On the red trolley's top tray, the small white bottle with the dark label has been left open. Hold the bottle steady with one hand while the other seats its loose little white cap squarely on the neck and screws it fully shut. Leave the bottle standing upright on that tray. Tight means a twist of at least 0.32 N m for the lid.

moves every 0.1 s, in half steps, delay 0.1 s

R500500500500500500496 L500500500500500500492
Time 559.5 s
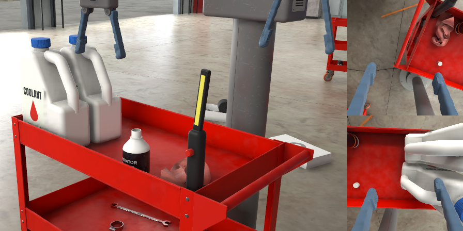C518 R450549540500600500413500549124e434490621 L565532477500600500412500548124e644485498

R509500492 L493508507500496500500
R522498479500500500489 L483520516500492500476
R541496461494498501500 L466540533500484500500
R558494443484492503482 L449560549500476500482
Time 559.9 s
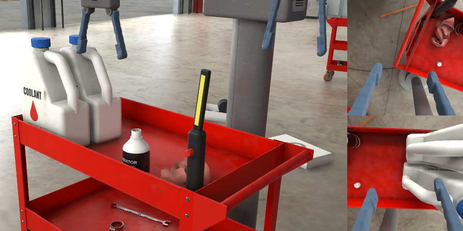C518 R453549537500600500412500548113e435490619 L563535479500600500411500545100e642486498

R570494433472488504500 L435576562500470500500
R577494425464484505493 L425586571500466500480
R578500421458482506500 L421592573500464500500
R575506419455480509495 L419592576500462502484
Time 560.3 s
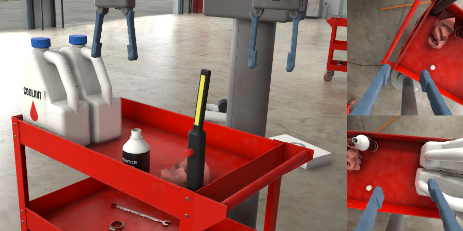C518 R464548526498599483409505541099e437493615 L552547489501600500404501529064e634490496

R573518420453480512500e518568490 L420592578500462502500e427550494
R570526420453480512500e523578491 L420592578500462502500e424554499
R564538422454480514500 L420594578500462502500
R558548423454480514500 L421596575500462502500
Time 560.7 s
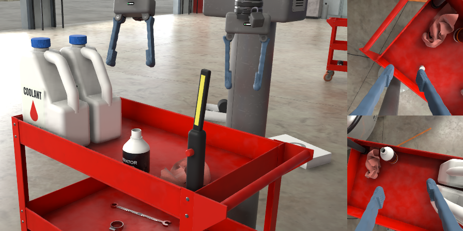C518 R476552514495591460405508529094e441504613 L539562501501600500400501508050e622498495

R550558424454482515500 L425600571500462502500
R540564425455482517500 L428604568500462502500
R530568425455484517500 L435610562500464502500
R517568425455484519500 L442614557498464500500
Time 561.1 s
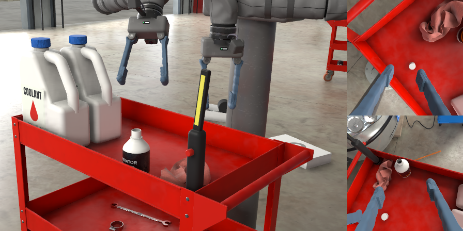C518 R482560503493581441402506520094e445515613 L528576510500600500401501490050e612505496

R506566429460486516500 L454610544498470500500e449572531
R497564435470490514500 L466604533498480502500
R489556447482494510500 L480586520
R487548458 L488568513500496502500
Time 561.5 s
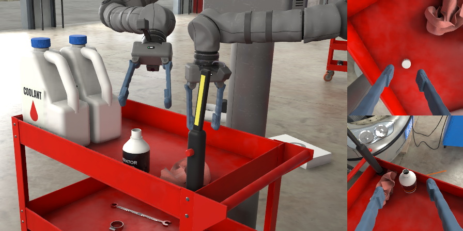C518 R484571491492566425401501511094e452528614 L521595518500600500403500474050e602518502

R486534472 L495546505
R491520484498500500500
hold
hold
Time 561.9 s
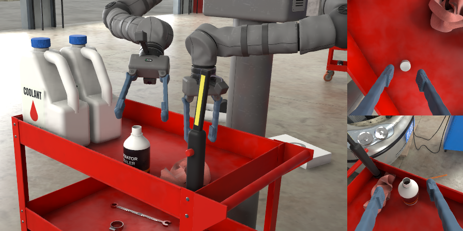C518 R482575487491564424401500511094e454529613 L520601518500600500404500473050e601521503

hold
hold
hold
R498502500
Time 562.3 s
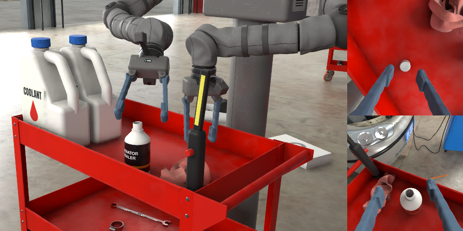C518 R482576487491564424401500511094e454529613 L520601518500600500404500473050e601521503

R496516501
R492536500500500500492 L500504500
R492560500e511518504 L502516498
R491576498500500500486e517522503 L501532496500500500495
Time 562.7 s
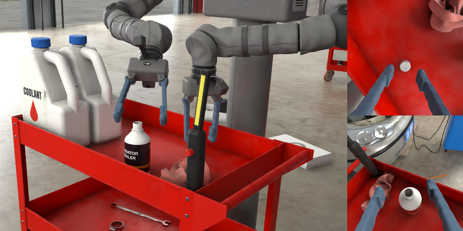C518 R481580487492564424401500511094e455531613 L520602518500600500404500473050e601522504

R491578498 L503544493
R493574497 L501550494498500500492
R498558498 L502544498
R500544500 L500534498
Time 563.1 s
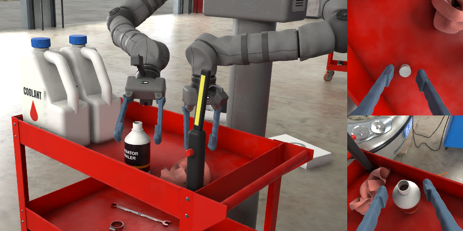C518 R480591486491564424401500511080e457534613 L520608517500600500404500473049e601524505

R500528502 L502522500
R500516500 L500512500
L500506500
hold
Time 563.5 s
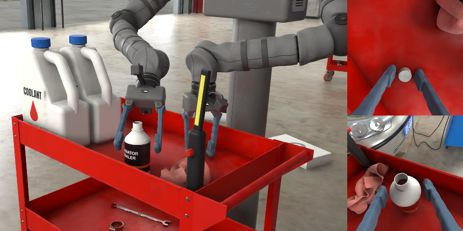C518 R480595486492564424401500511080e459536613 L520611517500600499404500473042e601527506

hold
R500500500500500500470 L500500500500500500474
hold
L500502500
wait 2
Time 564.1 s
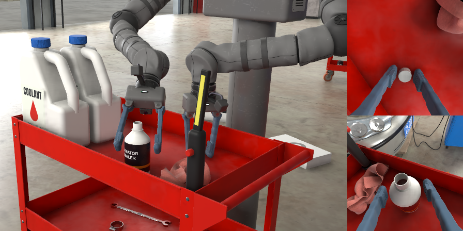C518 R480595486492564424401500511079e459536613 L520612517500600499404500473027e601527506

hold
hold
hold
L503484493
L505462483
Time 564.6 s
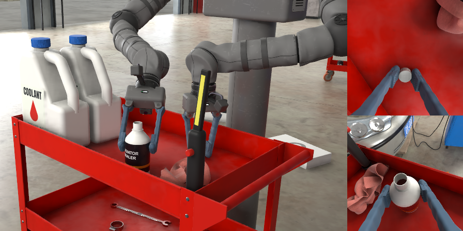C518 R480595486492564424401500511058e459536613 L520612517500600499404500473026e601527506

L501428465500498500500
R500500498 L494404452502496500500
L482388440502494500500
L466384433502492500500
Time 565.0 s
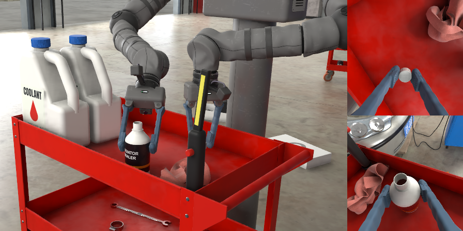C518 R480595486492564424401500511058e459536613 L520599511500600500404499472026e602519502

L449388429500490500500
L432396428500490500500
R500500500 L414408430500492500500
L401424434500492500500
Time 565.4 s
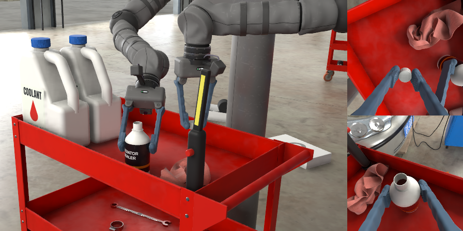C518 R480595486492564424401500511058e459536613 L512583501500600500405500467026e597512500

L386442442500492500500
L379462449498492500500
L383484465498492500500
L395500476
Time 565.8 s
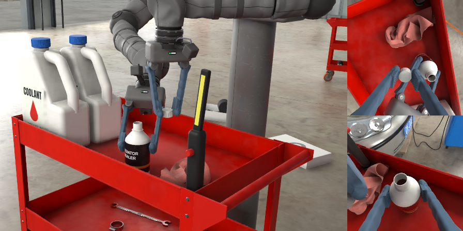C518 R480595486492564424401500511058e459536613 L493574491500600501407501463026e574504505

L418512488498496500500
L438514494
L463512499
L482508500
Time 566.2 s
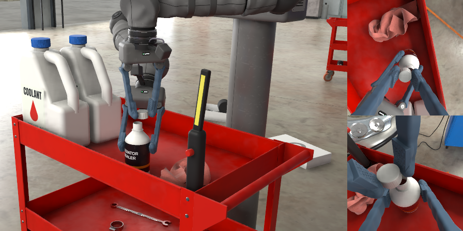C518 R480595486492564424401500511058e459536613 L482575489501600501408501461026e562503512

hold
hold
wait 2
L500502500
L497506496
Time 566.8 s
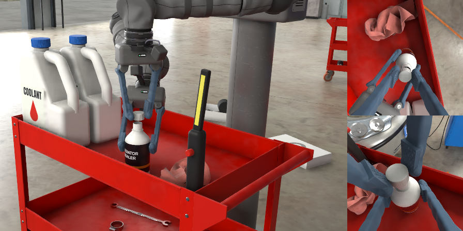C518 R480595486492564424401500511058e459536613 L480576489500600501408500461026e560503514

L497510495
L497514495
L499516496
L500516498
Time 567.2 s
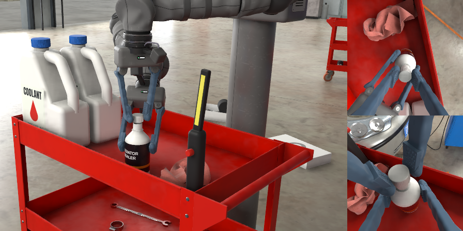C518 R480595486492564424401500511058e459536613 L480578488500600501408501461026e558504515

L500516500
L500516500
L500514500
L500510500
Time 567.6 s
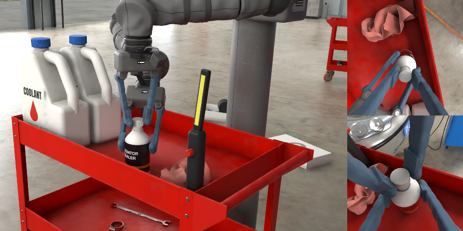C518 R480595486492564424401500511058e459536613 L480580488500600501408501461026e558505515

hold
L500504502
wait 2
L500504502500500500500
L500504502500524500500
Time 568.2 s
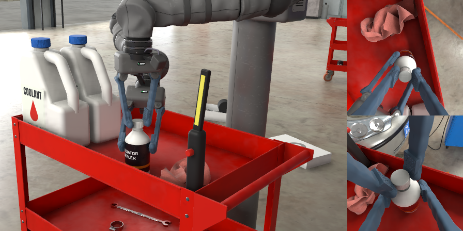C518 R480595486492564424401500511058e459536613 L480581488500600500408500461026e558505515

L500504500500562500500
L500504500500600500500
L500504500500622500500
L500504500500630500500
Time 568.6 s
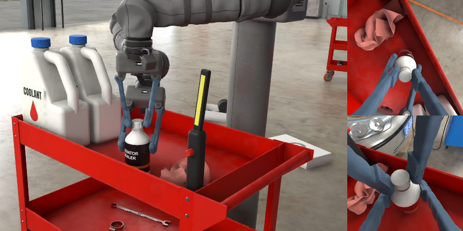C518 R480595486492564424401500511058e459536613 L480581488500600500400500493026e558506515

L500504500500632500500
L500504500500632500500
L500504500500634500500
L500504500500634500500
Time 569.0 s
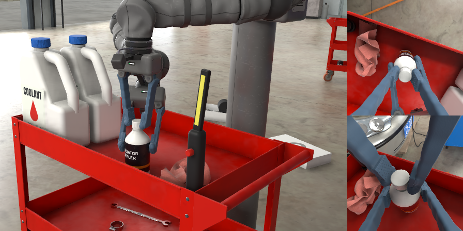C518 R480595486491564424401500511058e459536613 L480581488500600500420500560026e558507516

L500504500500634500500
L500504500500634500500
L500504500500634500500
L502504500498634500500
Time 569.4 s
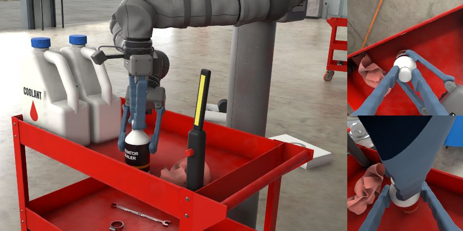C518 R480595486491564424401500511058e459536613 L480581488500600501480499598026e558508517

L502504500498632500500
L502504500500632500500
L500504498500632500500
L500504498500634500500
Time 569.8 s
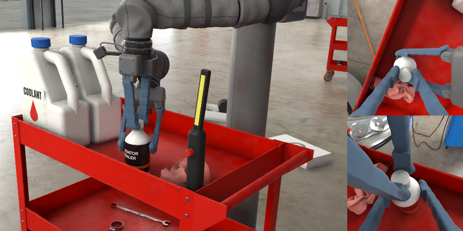C518 R480595486491564424401500511058e459536613 L480581489500600500549500587026e558510517

L500504498498634500500
L502504498498634500500
L502504500498634500500
L500504498500634500500
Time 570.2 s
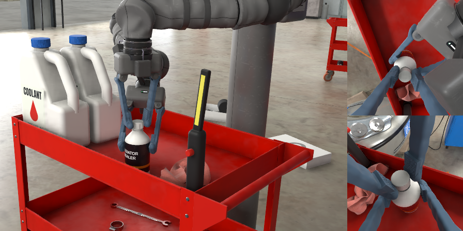C518 R480595486491564424401500511058e459536613 L480581489500600500595500532026e558510518

L500504498500632500500
L500504498500632500500
L500504498500632502500
L500504500500634502500
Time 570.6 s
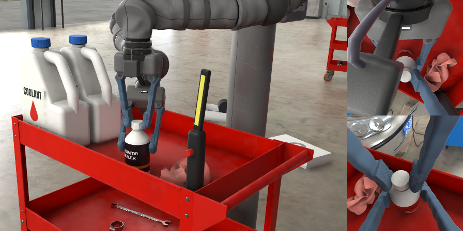C518 R480595486492564424401500511058e459536613 L480581489501600500593500462026e557511518

L500504500500628502500
L500504500500618502500
L500504500500600502500
L500504500500584500500
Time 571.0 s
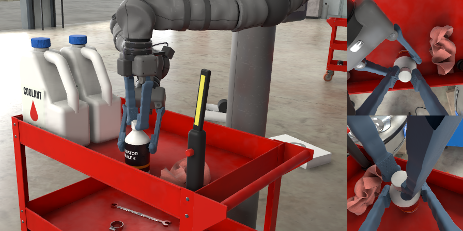C518 R480595486491564424401500512058e459536613 L480581488500600500549500413026e558512519

L502504500500562500500
R500500502500496498490 L502502500500542500500
L502504498500526500500
L502504498500518500500
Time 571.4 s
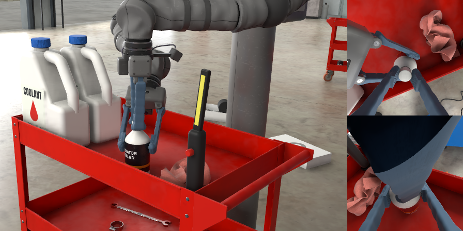C518 R480595486490564424401500512057e460537613 L480582489499600501519501402026e558512519

L502504498498516500500
L502504498498514500500
L502504498498512500500
hold
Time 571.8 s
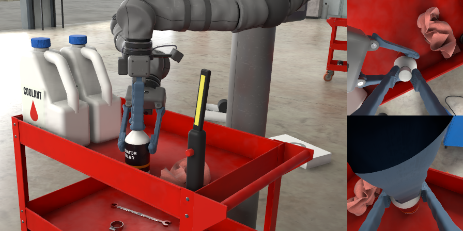C518 R480595486490564424401500513057e460537613 L480582489499600500514501401026e558512519

hold
L504504497500506498500
hold
hold
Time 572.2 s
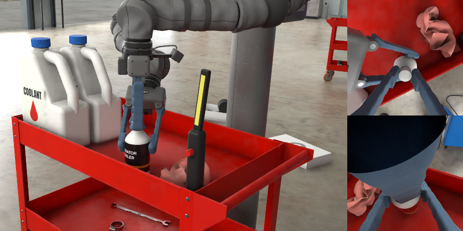C518 R480595486490564424401500513057e460537613 L480582489499600501513501401026e558512519

hold
L500500500500500500500
hold
hold
R500500502500498500500
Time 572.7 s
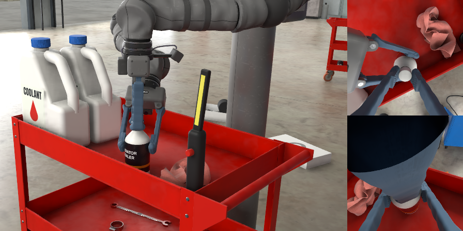C518 R480595486491564424401500512057e459536613 L480582489500600501513501401026e558512519

L500500500500500500500
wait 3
R500500502500498500519 L502502498500504500515
R501498504500498500523 L502504498500508500517
hold
R501496506500498500526 L504498497498506498522
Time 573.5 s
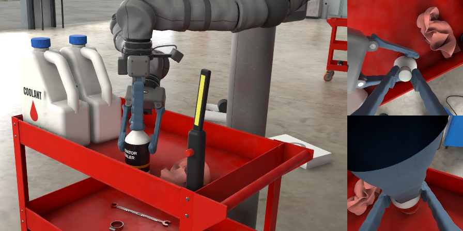C518 R480595486491564424401500512057e459536613 L480582489499600501513501401027e558512519

R501490514 L502482498
R502480522500500500511 L506458499500502500509
R504468540 L514426497
R507454554500500500503 L527400494500500500503
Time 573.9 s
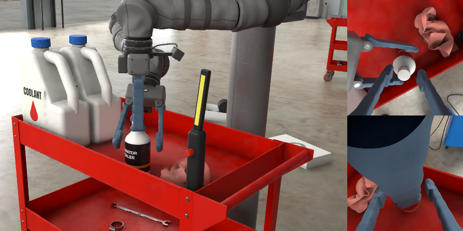C518 R480593489491564424401500511089e457536616 L480578488500600500510500401057e559511517

R508444568 L549388490
R511436575 L565390489
R511438573 L573404487
R509444565e464484546 L573420489
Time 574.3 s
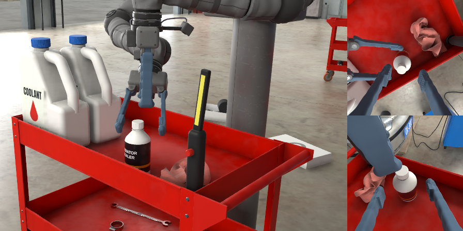C518 R481585499491564424401500511092e451536625 L488561487499600499511499401060e569507509

R506456552 L562442492
R506468538 L547458492
R502480522 L530474496
hold
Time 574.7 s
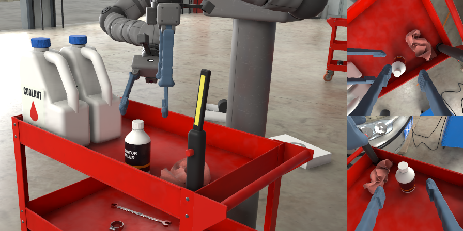C518 R483578507491564424401500511092e447534630 L497552486499600499511499401060e577504504

hold
hold
hold
hold
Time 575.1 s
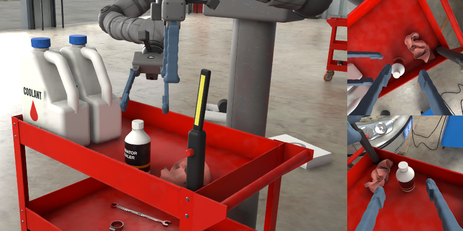C518 R482577508491564424401500511092e447533630 L498551486500600500511500401060e578504503

hold
hold
hold
hold
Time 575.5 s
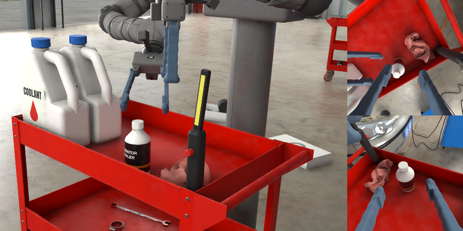C518 R482577508491564424401500511092e447533630 L498551486500600500511500401060e578504503

hold
hold
hold
hold
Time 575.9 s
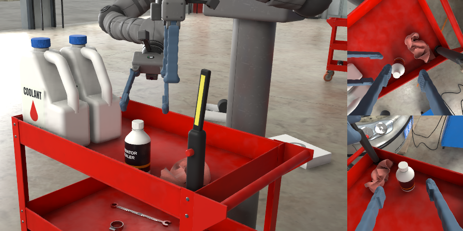C518 R482577508491564424401500511092e447533630 L498551486500600500511500401060e578504503

done
